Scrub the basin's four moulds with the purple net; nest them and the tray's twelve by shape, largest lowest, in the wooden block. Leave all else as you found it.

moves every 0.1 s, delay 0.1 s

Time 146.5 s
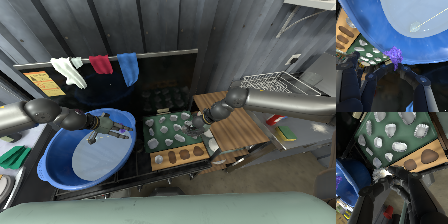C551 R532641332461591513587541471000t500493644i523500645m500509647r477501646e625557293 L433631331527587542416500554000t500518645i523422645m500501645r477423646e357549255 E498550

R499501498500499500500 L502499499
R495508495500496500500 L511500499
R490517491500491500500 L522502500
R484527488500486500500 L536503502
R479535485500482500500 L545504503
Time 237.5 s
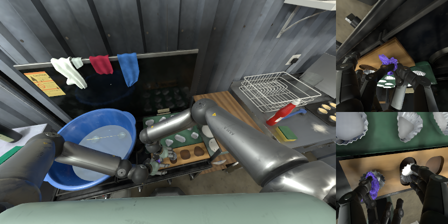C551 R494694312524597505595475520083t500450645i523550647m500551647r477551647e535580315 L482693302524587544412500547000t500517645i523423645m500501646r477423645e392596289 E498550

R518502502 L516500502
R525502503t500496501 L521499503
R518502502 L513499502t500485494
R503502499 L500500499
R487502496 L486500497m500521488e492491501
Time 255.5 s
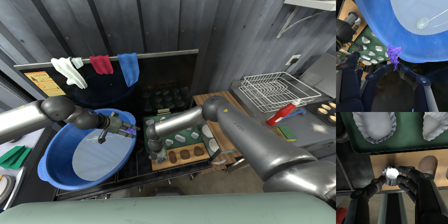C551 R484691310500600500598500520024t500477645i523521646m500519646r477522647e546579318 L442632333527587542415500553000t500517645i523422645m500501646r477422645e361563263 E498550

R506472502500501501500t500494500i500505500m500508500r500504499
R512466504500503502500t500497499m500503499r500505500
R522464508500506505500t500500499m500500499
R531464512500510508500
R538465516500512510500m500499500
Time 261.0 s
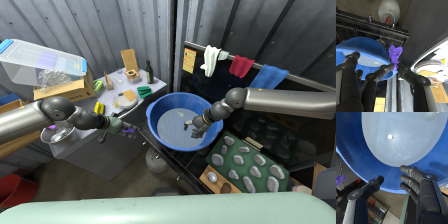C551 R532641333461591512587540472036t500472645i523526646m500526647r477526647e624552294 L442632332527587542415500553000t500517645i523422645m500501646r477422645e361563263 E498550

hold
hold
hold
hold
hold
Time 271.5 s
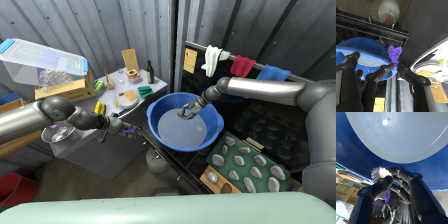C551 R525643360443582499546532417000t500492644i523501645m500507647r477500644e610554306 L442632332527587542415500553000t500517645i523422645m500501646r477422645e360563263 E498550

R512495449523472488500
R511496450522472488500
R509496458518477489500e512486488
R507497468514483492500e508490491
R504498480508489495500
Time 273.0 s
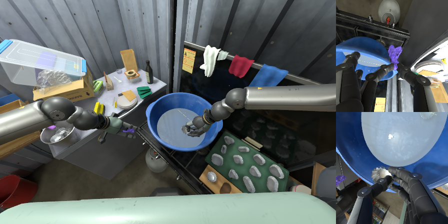C551 R532641332461591512587541472000t500492644i523501645m500507647r477500644e622544295 L442632332527587542415500553000t500517645i523422645m500501646r477422645e361563263 E498550

B500500463
B500501454
B500501446
B501500439
B501500433
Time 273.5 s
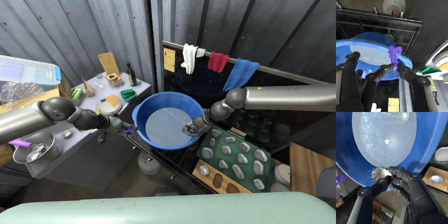C551 R532641332461591512587541472000t500492644i523501645m500507647r477500644e622544296 L442632332527587542415500553000t500517645i523422645m500501646r477422645e361563263 E498550

B500501428
B500501423
R500499498 B500500421
B500500419
B500501420
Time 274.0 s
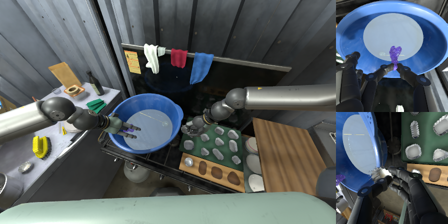C551 R532641332461591512587541472000t500492644i523501645m500507647r477500644e620544299 L442632332527587542415500553000t500517645i523422645m500501646r477422645e359563259 E498550

B501501419
B501501421
B501500425
B500500430
B500500437
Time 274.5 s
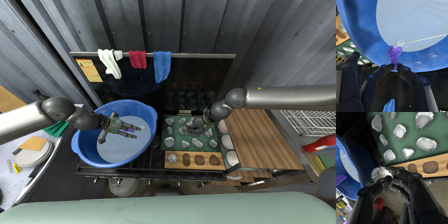C551 R532641332461591512587541472000t500492644i523501645m500507647r477500644e622544295 L442632332527587542415500553000t500517645i523422645m500501646r477422645e360563263 E498550

B500501444
B500501450
B500500458
B500500469
B500500478
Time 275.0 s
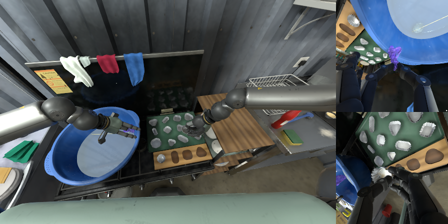C551 R532641332461591512587541472000t500492644i523501645m500507647r477500644e621544297 L442632332527587542415500553000t500517645i523422645m500501646r477422645e360563261 E498550

B500500488
hold
hold
hold
hold
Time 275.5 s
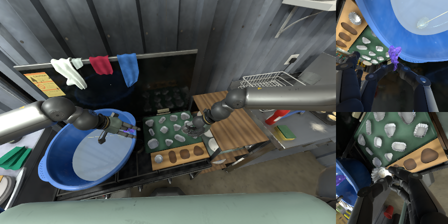C551 R532641332461591512587541472000t500492644i523501645m500507647r477500644e622544295 L442632332527587542415500553000t500517645i523422645m500501646r477422645e360563263 E498550

hold
R495508496500496500500 L511500499
R489517492500491500500 L524502499
R483528488500485500500 L537505500
R479535486500482500500 L545506501
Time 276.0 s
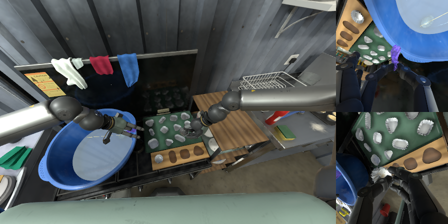C551 R529646331460591509589541480000t500492644i523501645m500507647r477500644e620546298 L449633333527587542415500553000t500517645i523422645m500501646r477422645e363565268 E498550

R476539484500480500500 L549509498
R476539483501480501500e471520522 L548513493
R478540483501480501500 L540521484500499500500
R481541484501482500500 L529529475500498500500e525521518
R487543485500489500500e481536507 L515535468501497500500
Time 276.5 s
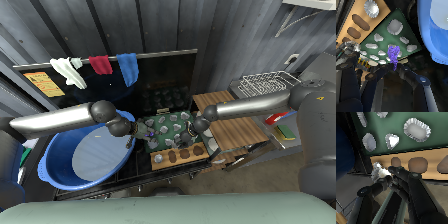C551 R515671321460591492590541517000t500492644i523501645m500507647r477500644e602559311 L473644327526587542414500552000t500517645i523422645m500501646r477422645e381577290 E498550

R495543486e491538499 L503538465501497500500
R500536489e494530497 L497538464500497500500t500484493m500521487
R501524493501500500500e496518498 L496535466500497500500t500485494m500519489
R501512497 L496529472500498500500
R501504499 L496522479500498500500
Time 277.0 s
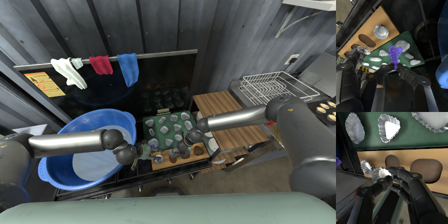C551 R514687317460591491589541520000t500492644i523501645m500507647r477500644e599573311 L473663310523587544412500547000t500517645i523422645m500500646r477422645e379590280 E498550

L498511489
hold
hold
hold
hold
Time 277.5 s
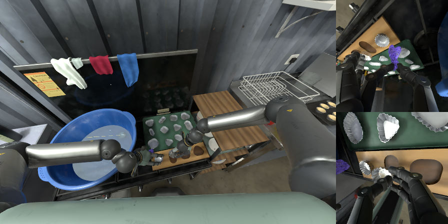C551 R514687317460591491589541520000t500492644i523501645m500507647r477500644e599573310 L473666307523587544411500546000t500517645i523422645m500500646r477422645e377591277 E498550

hold
hold
R500498500 L500499499
hold
hold
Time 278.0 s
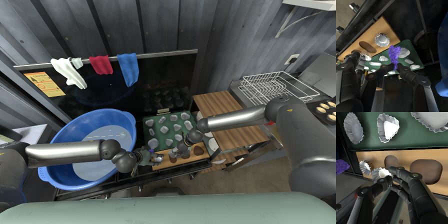C551 R514687317460591491589541520000t500492644i523501645m500507647r477500644e599572311 L473666307523587544411500546000t500517645i523422645m500500646r477422645e377591277 E498550

hold
hold
hold
R501507500
R502514500
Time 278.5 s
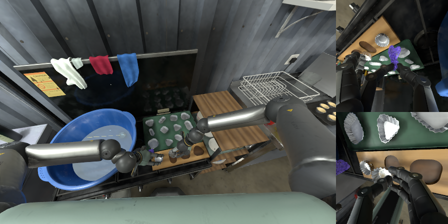C551 R514688317460591491589541520000t500492644i523501645m500507647r477500644e599573311 L473666307523587544411500546000t500517645i523422645m500500646r477422645e377591277 E498550

R503516500
R502514501
R501512499
R500510499t500508496i500498499m500493497r500499499
Rt500503499i500499500m500498499r500499500
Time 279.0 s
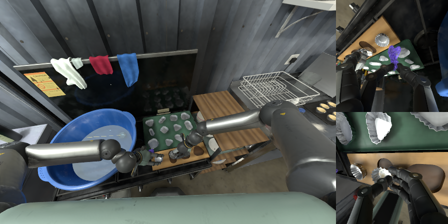C551 R515695317460591491589541520000t500492644i523501645m500507647r477500644e597577310 L473666307523587544411500546000t500517645i523422645m500500646r477422645e377591277 E498550

Rt500499500i500501500m500501500r500501500
hold
Rt500499500i500501500m500501500r500501500
Ri500502500m500502500r500502500
Rt500498499i500503500m500504500r500504500
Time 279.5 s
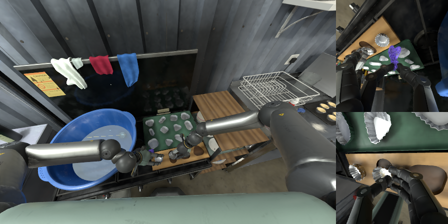C551 R515696317460591491589541520001t500489644i523502645m500508647r477501645e597578310 L473666307523587544411500546000t500517645i523422645m500500646r477422645e377591277 E498550

Rt500493500i500510501m500510500r500510501
Rt500488500i500513501m500513500r500513502
Rt500491501i500511501m500513500r500511502
Rt500496501m500512501r500507501
Rt500501501i500505501r500505501
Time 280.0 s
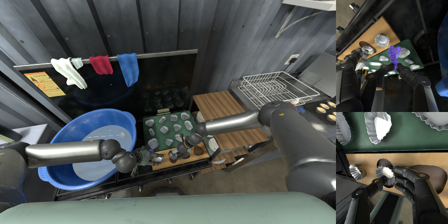C551 R514696318460591491589541520019t500480645i523514646m500516645r477514646e597578310 L473666307523587544411500546000t500517645i523422645m500500646r477422645e377591277 E498550

R502500500t500502500i500504501m500508502
R505494500i500504501r500504501
R508487501t500498500i500507502m500509503r500507501
R510483502501500498500t500494500i500507500m500507501r500507500
R512483503501500494500t500491500i500508500r500508500e505490500 L500499498
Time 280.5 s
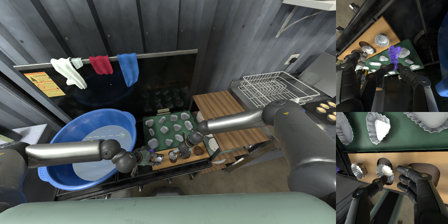C551 R517692318461591491589540520027t500480645i523520647m500525647r477520647e599576310 L473666307523587544411500546000t500517645i523422645m500500646r477422645e377591277 E498550

R512486503502500490500t500489500i500509500m500504500r500509500e500493502
R513490504503500487500t500488500i500510500m500506500r500511500
R513491505503500486500t500488500i500511500m500509500r500511500
R514492505503500486500t500488500i500512500m500511500r500512500 L501500500
R515492505503500485500t500488500i500512500m500512500r500512500 L510503499
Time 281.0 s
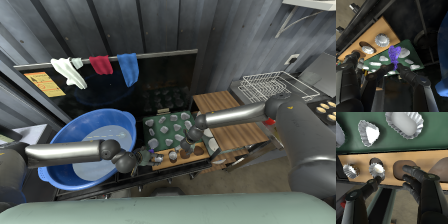C551 R525686321483598496596518521054t500464645i523536647m500536647r477536647e596569313 L473666307523587544411500546000t500517645i523422645m500500646r477422645e377591277 E498550

R515492504503500485500t500487500i500512500m500512500r500512500 L521506497
R514492504503500485500t500488500i500511500m500511500r500511500 L533510497
R514493505504500485500m500508499 L541513497
R514493505503499486500m500504499 L546514496
R513493504503500487500 L545514496
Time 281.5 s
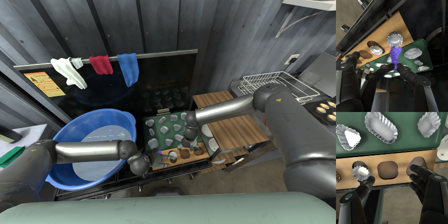C551 R533683323507600502597492521082t500450645i523549647m500550647r477549647e586565317 L488671306523587544411500546000t500517645i523422645m500500646r477422645e390600283 E498550

R508495502502500492500 L536511496
L526507497
L513503498
L504501498
hold
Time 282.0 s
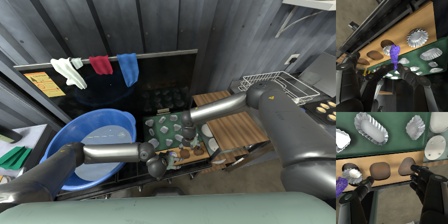C551 R535681325517599504596483521084t500449645i523550647m500550646r477550647e580564320 L502676305523587544411500546000t500517645i523422645m500500646r477422645e407611286 E498550

hold
hold
hold
hold
hold
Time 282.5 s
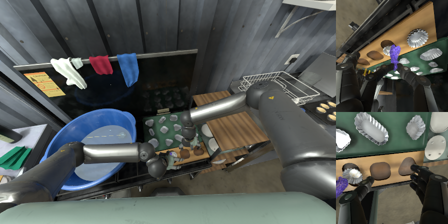C551 R535681325517599504596483521084t500449645i523550647m500550646r477550647e580564320 L502676305523587544411500546000t500517645i523422645m500500646r477422645e407611286 E498550

hold
hold
hold
hold
hold
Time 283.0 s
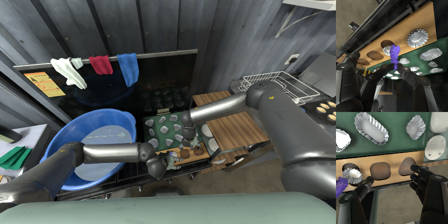C551 R535681324517599504596483521084t500449645i523550647m500550646r477550647e580564319 L502676305523587544411500546000t500517645i523422645m500500646r477422645e407611286 E498550

Le500494506
Le504487515
L500499500e508481523
Le511478526
Le512477525
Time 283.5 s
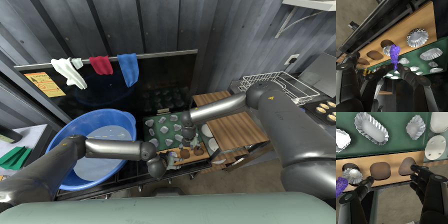C551 R535681324517599504596483521084t500449645i523550647m500550646r477550647e580564319 L502676305523587544411500546000t500517645i523422645m500500646r477422645e410604294 E498550

L501499499500500500500e514475525
Le516475524
Le518474523
L499499499e513478517
Le506488508
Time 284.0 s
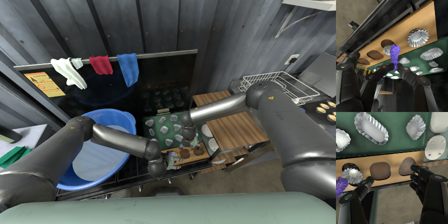C551 R535681324517599504596483521084t500449645i523550647m500550646r477550647e580564319 L502676305523587545411500546000t500517645i523422645m500500646r477422645e418591306 E498550

hold
hold
hold
hold
hold
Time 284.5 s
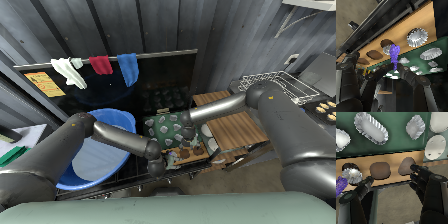C551 R535681324517599504596483521084t500449645i523550647m500550646r477550647e580564319 L502676305523587544411500546000t500517645i523422645m500500646r477422645e419591306 E498550

hold
hold
L503492501
L507486504
L514489508
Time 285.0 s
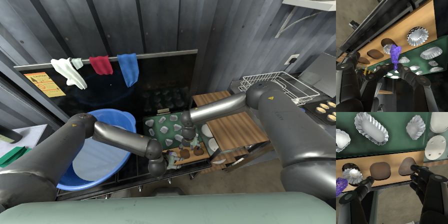C551 R535681324517599504596483521084t500449645i523550647m500550646r477550647e580564319 L504673306523587544411500546000t500517645i523422645m500500646r477422645e420591307 E498550

L519497511
L516506508
L507513503501501500500
L501516500
L497516498t500484493m500521487
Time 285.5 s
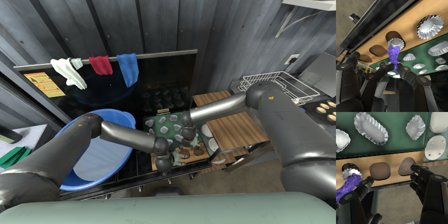C551 R535682324517599504596483521084t500449645i523550647m500550646r477550647e580564319 L509677310523586545412499547000t500517645i523422645m500500646r477422645e424592307 E498550

L496514497t500486494m500519488
L496513497
L497513497
R499500499 L497513496e502497503
R493501496 L496513496e503496503
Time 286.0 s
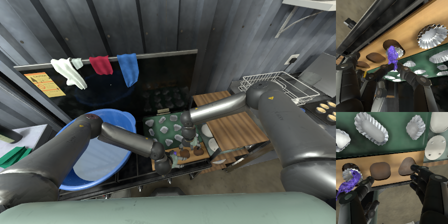C551 R535681324517599504596483521084t500449645i523550647m500550646r477550647e580564319 L508685308523586545412500547000t500517645i523422645m500500646r477422645e424592307 E498550

R486501493 L496513497
R482502492 L496513497
R483502492 L496511497
R490501494 L498507497
hold
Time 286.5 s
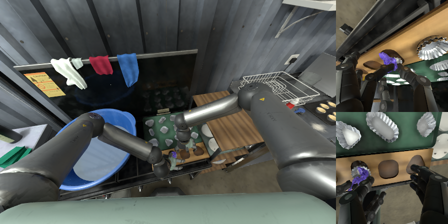C551 R528683321517599504596483521084t500449645i523550647m500550646r477550647e574567320 L506692307523586545412500547000t500517645i523422645m500500646r477422645e425592308 E498550

R500499499
hold
R499500499
R494503497
R488506495
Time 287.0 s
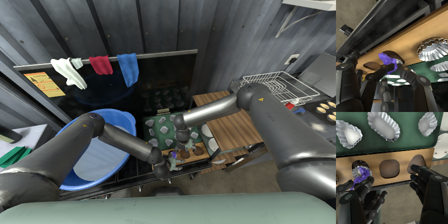C551 R528683321517599504596483521084t500449645i523550647m500550646r477550647e573567320 L506692307523586545412500547000t500517645i523422645m500500646r477422645e425592308 E498550

R484510493
R483513493
R488516495 L500501500
R495517498 L500502500
R499516499 L501502500
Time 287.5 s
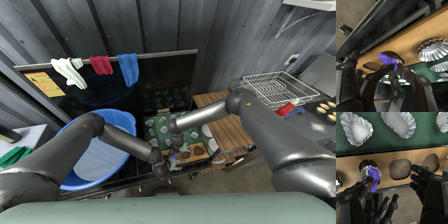C551 R521690319517599503596483521084t500449645i523550647m500550646r477550647e566573320 L506692307523586545412500547000t500517645i523422645m500500646r477422645e425592308 E498550

R500513499t500499499 L501502500
R500511498 L500502500
R500509499 L500502499
Rt500499500 L500501499
hold
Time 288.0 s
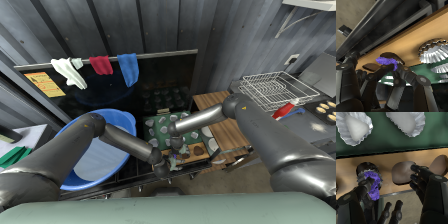C551 R520696319516599503596484521083t500450644i523550647m500550646r477550647e565577319 L507694308523586545412500547000t500517645i523422645m500500646r477422645e426592308 E498550

Rt500497501
R501503499t500496501
R501503499501501498500
hold
Rt500495501 L499500500
